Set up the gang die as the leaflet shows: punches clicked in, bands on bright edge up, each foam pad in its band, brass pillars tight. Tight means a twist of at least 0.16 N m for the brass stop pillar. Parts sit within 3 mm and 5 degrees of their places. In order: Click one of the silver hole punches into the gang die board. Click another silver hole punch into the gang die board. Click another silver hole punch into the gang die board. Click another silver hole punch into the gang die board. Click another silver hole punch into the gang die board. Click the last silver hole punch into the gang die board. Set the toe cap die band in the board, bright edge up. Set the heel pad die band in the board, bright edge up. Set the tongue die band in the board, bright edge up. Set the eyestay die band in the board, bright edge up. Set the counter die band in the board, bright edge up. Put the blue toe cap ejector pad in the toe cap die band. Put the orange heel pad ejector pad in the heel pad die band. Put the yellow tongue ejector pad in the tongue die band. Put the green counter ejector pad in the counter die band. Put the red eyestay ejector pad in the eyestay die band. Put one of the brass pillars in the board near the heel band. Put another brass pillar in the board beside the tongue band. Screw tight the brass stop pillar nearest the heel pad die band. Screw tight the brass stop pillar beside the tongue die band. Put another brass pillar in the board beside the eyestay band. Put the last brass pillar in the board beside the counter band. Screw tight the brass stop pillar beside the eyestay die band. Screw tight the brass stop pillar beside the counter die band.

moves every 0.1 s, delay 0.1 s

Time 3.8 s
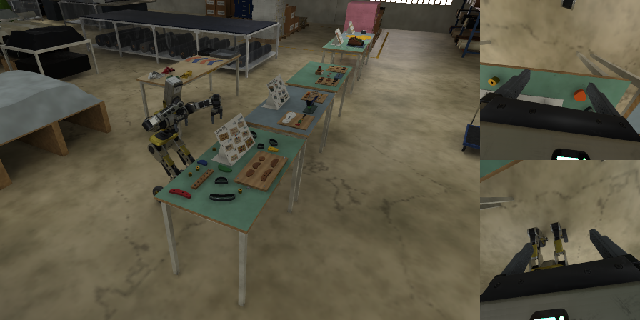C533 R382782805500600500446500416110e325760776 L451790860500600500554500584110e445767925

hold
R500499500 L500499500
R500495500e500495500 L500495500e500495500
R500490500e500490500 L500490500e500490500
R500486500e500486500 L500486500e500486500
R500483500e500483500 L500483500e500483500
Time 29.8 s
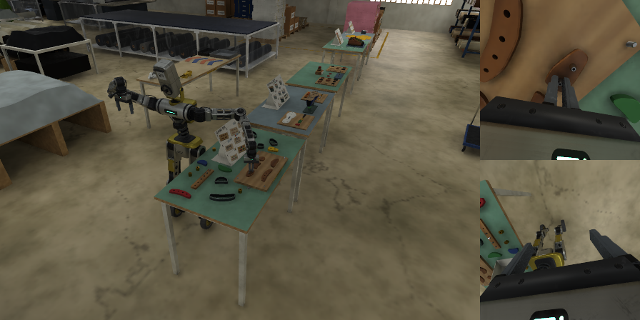C533 R299718741500600500410500544110e264697795 L524820709500600500400500502010e502732770

hold
L500499500500500500514
L500499500500500500512
hold
hold
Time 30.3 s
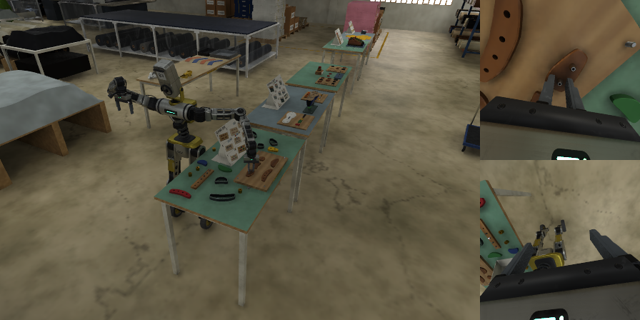C533 R299718741500600500410500544110e264697795 L524819709500600499400500502022e502732770

L500492501
L500479501e500495506
L489477498e500495507
L469488492
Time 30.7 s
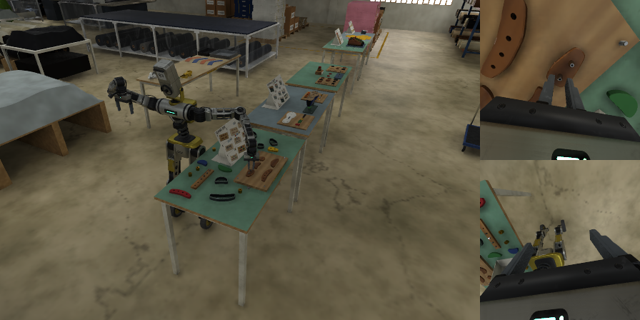C533 R299718741500600500410500544110e264696794 L522813708500600500400500502022e502730772

L453498488500500500505
L445501486e501496493
L442501486501500501497e502501488
L442501486
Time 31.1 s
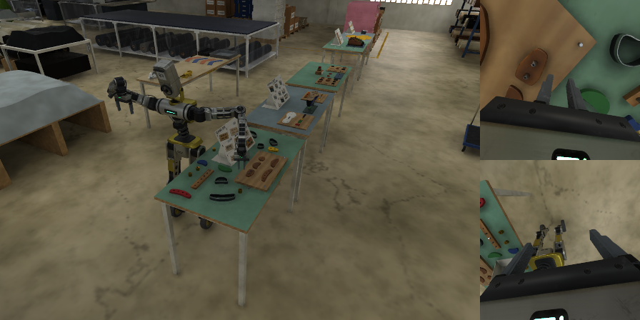C533 R299718741500600500410500544110e264696795 L500812703500600500400500502024e502729769

L442501486
L442501486
L442500486e500506468
L442501486e497507462
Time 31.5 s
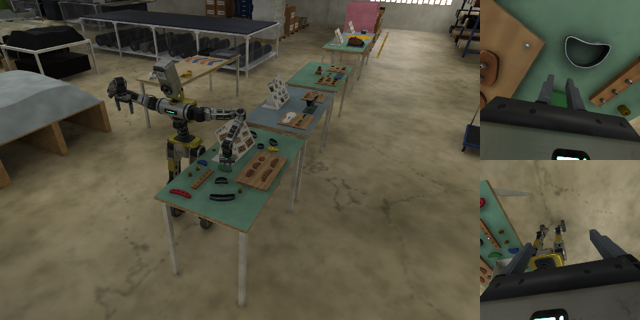C533 R299718741500600500410500544110e264696795 L475812697500600500400500502024e503730757

L442501486e494506457
L442501486
L442501486
L444501486
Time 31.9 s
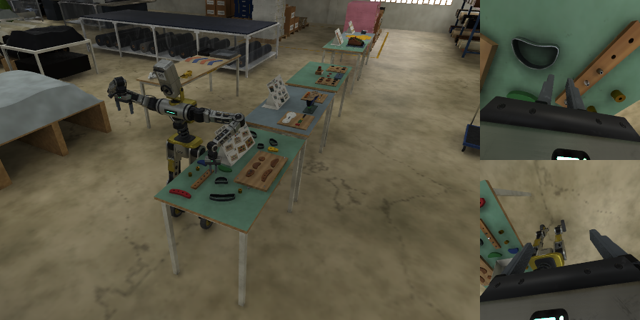C533 R299718741500600500410500544110e264697794 L449813690500600500400500502024e499732736

L452504488
L465509491
L479510495
L491505498
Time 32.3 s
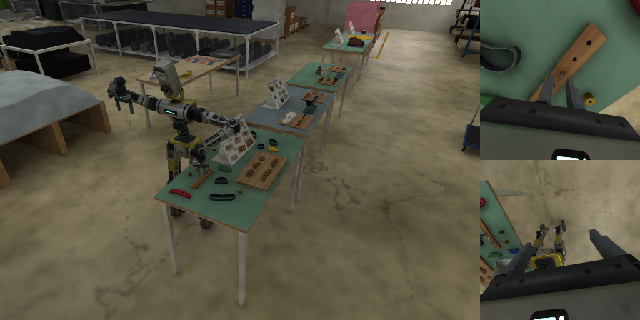C533 R299718741500600500410500544110e264697794 L433816686500600500400500502024e491733720

hold
hold
hold
hold
L501504500
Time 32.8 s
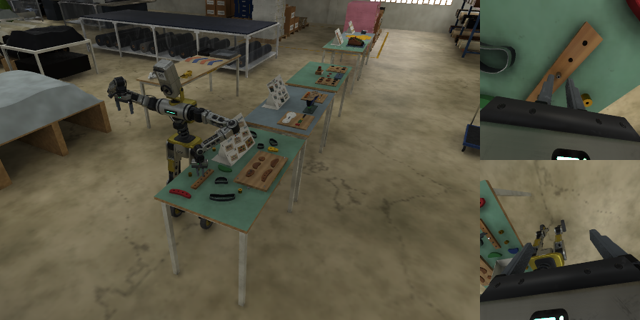C533 R299718741500600500410500544110e264697794 L433816686499600500400499502024e491733720

L503509501
L502514501
L501516500
L500512499
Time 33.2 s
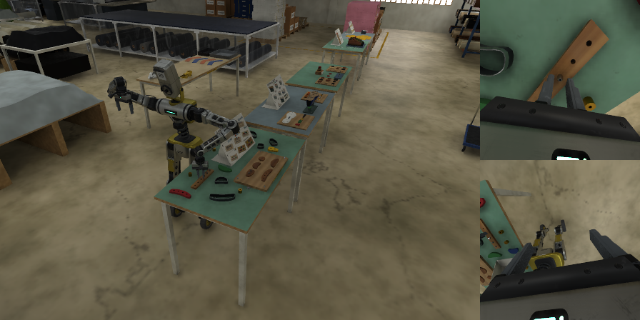C533 R299718741500600500410500544110e264697794 L433821686499600500400499502024e490734718

L500506500500500500476
L500502500
hold
hold
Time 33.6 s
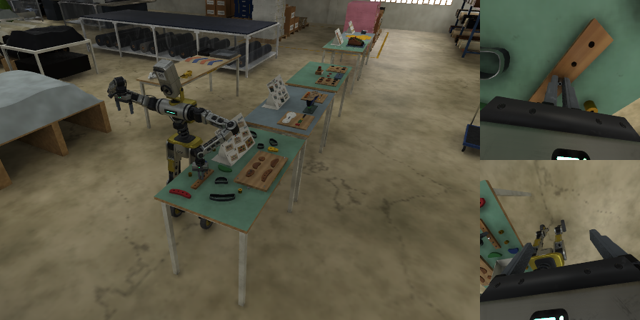C533 R299718741500600500410500544110e264697794 L433823686499600500400499502010e489735718

L500498500
L500486500
L504474500
L522475501
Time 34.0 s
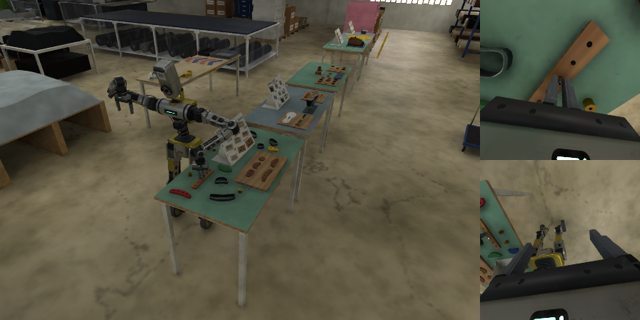C533 R299718741500600500410500544110e264697794 L434817686499600500400499502010e491733720

L542484500
L555492500
Re500499500 L561497501e517499544
L563498501e513501541
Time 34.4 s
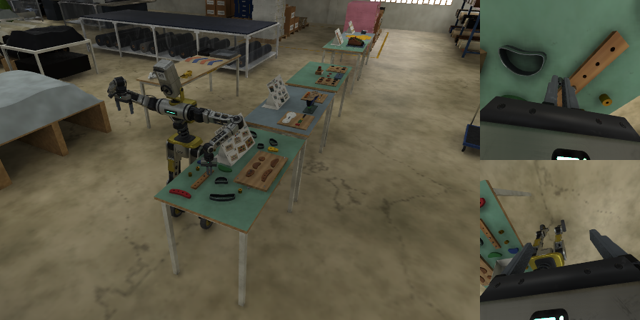C533 R299718741500600500410500544110e264697794 L456813687499600500400499502010e499731738

L562499500e509500536
L563499500e506499529
L563499500e504499524
L563499501e502500517
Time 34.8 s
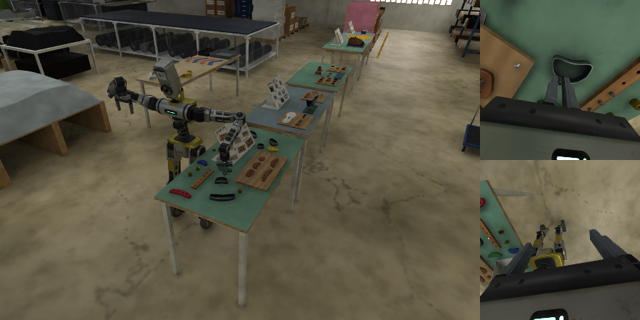C533 R299718741500600500410500544110e264697795 L483812687499600500400499502010e502731751

L562499501e501501511
L562498500499500499500e501500505
L562498500e500502500
L562498500500500499500e499505495
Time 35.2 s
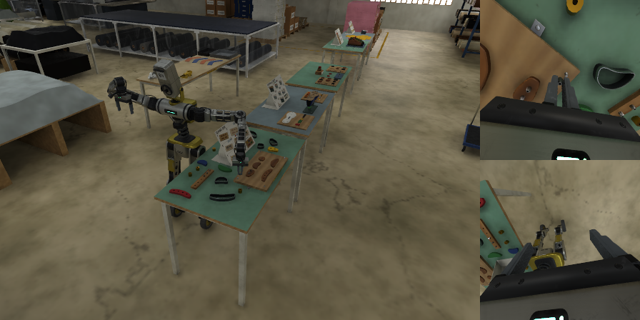C533 R299718741500600500410500544110e264697795 L511811687499600500400499502010e503732755

L562499500
L560500501
L556500500
L546503500
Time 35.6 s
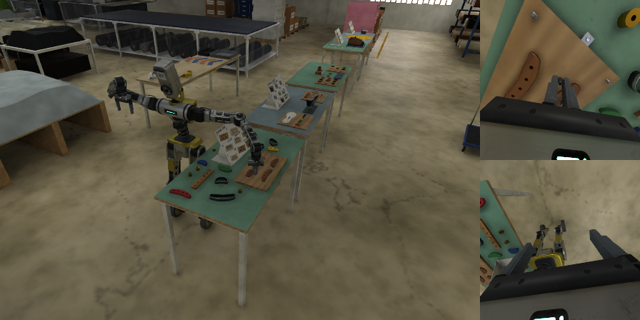C533 R299718741500600500410500544110e264697795 L537811688499600500400499501010e501734746

L534507499
L520505498
L508501498
hold
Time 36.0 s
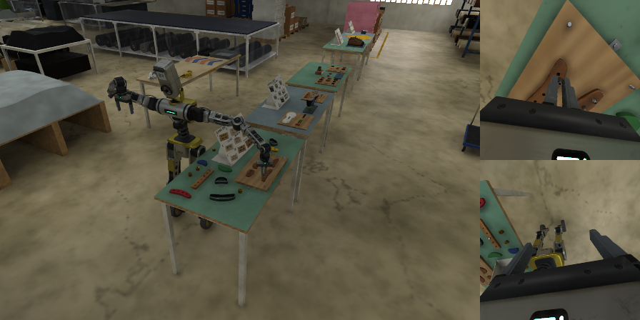C533 R299718741500600500410500544110e264697795 L546813687500600500400500502010e499735737

L500500500
hold
hold
L500506500
L501513501
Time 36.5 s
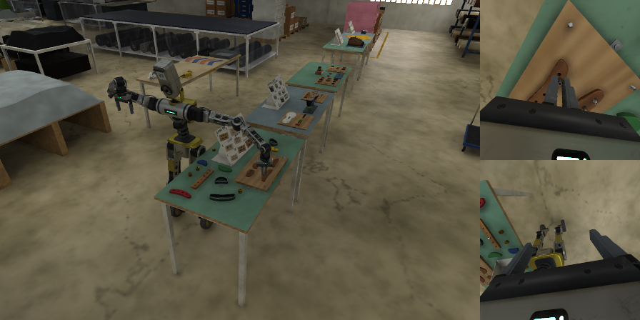C533 R299718741500600500410500544110e264697795 L547815688500600500400500502010e498736736

L501513500
L500510500e494497485
L500508500e492494481
L500510500e492497481
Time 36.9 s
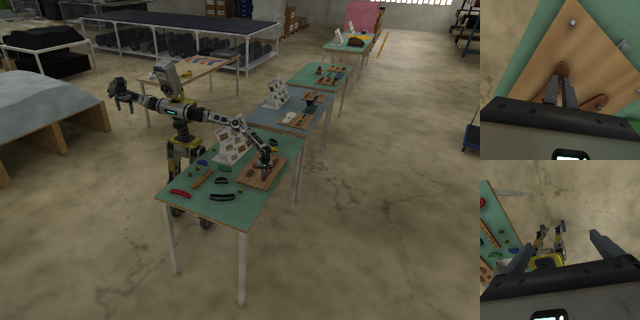C533 R299718741500600500410500544110e264696795 L547819688500600500400500502010e496735730

L500509500
hold
L499503500
L499500500
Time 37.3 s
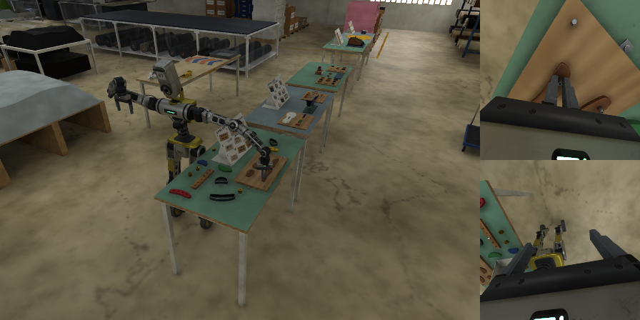C533 R299718741500600500410500544110e264696795 L547820688500600500400500502010e495735727

hold
hold
hold
hold
L499499500500500500515
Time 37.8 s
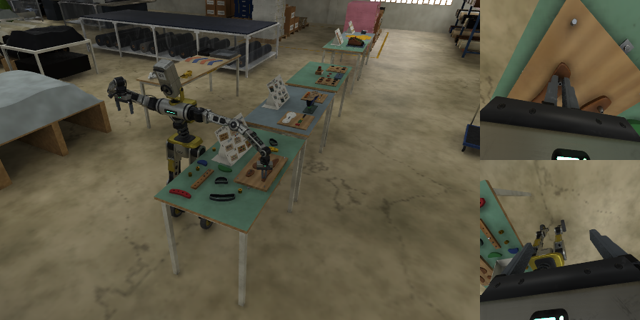C533 R299718741500600500410500544110e264696795 L547820688500600500400500502010e495734728

L499499500500500500512
hold
hold
L500496500
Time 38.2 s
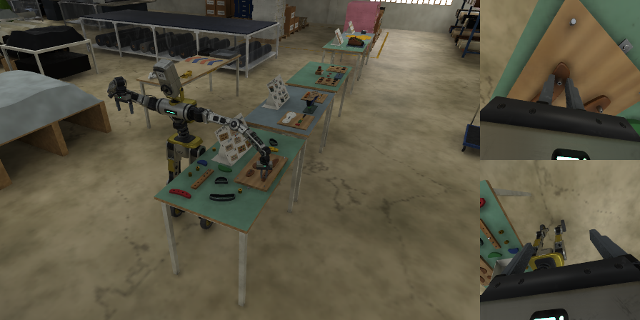C533 R299718741500600500410500544110e264696795 L547819688500600500400500502022e496734729

L500485500500500501500
L498477501
Re500500501 L485483503500499500500e511485528
L470494503
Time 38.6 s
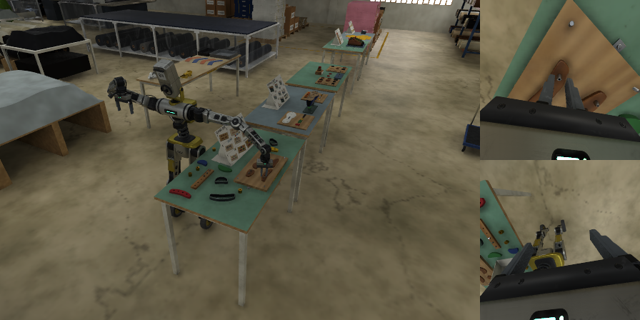C533 R299718741500600500410500544110e264696795 L546813688499600500400499501022e499730737

L459498502500499500505
L448500502
L441501503500499500500
L438501504500499500497e501486518
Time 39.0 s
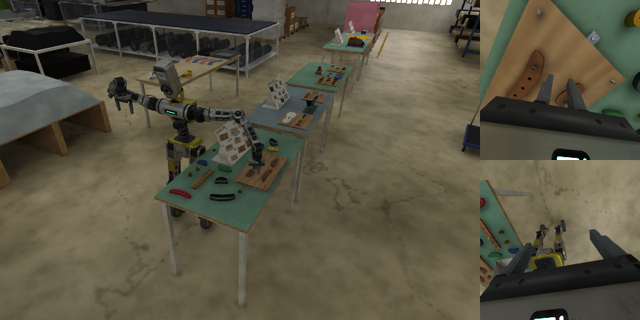C533 R299718741500600500410500544110e264696795 L526812689500600500400500500027e501722749

L437501505500498501500e501492513
L437501504
L438501504500499501500
L438502505501498501500
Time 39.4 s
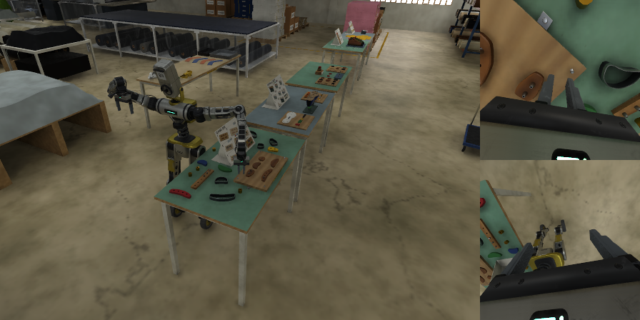C533 R299718741500600500410500544110e264696795 L499812691501600499400501498024e501718752

L438501505
L439501505e499506488
L439501504500498501500e498511483
L439501504e497514478
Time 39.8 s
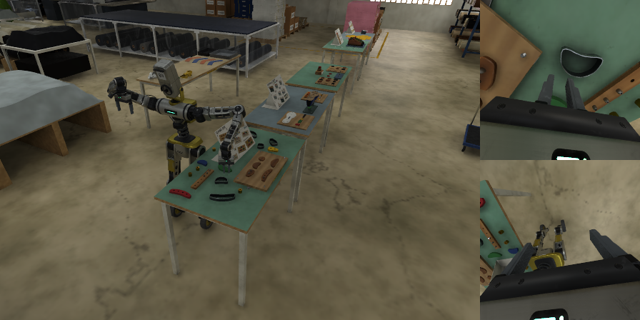C533 R299718741500600500410500544110e264697795 L473813693500600500400500496024e501720746

L439501504500498500500
L441501504
L447504504
L459508503500499501500
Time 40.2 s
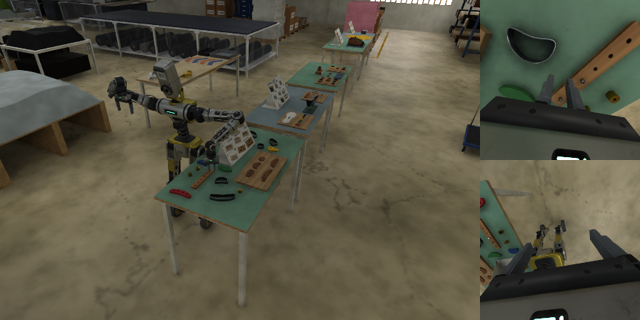C533 R299718741500600500410500544110e264696795 L447813694500600499400500494024e497728732

L474510502
L488506501
hold
hold
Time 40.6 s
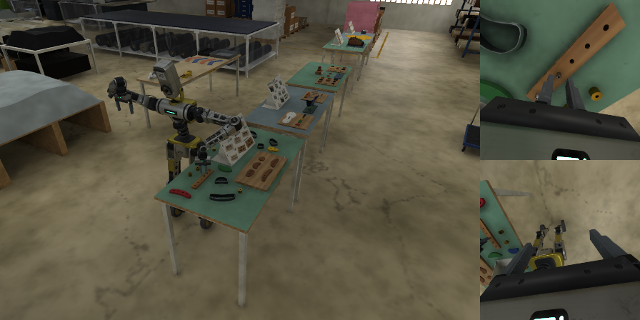C533 R299718741500600500410500544110e264696795 L437816695500600500400500493024e495731727

hold
hold
L502505501
L503510501
L502514501
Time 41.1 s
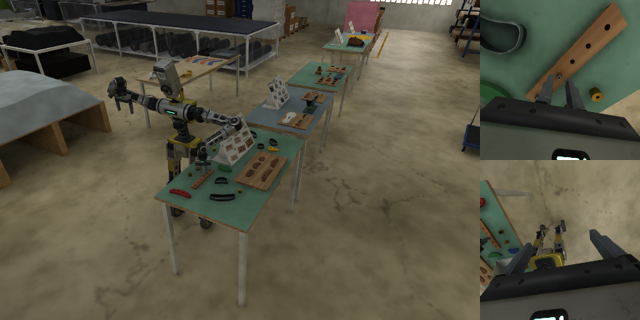C533 R299718741500600500410500544110e264696795 L438818695499600500400499493024e495731727

L501516500
L500512500
L499506500500500500476
hold
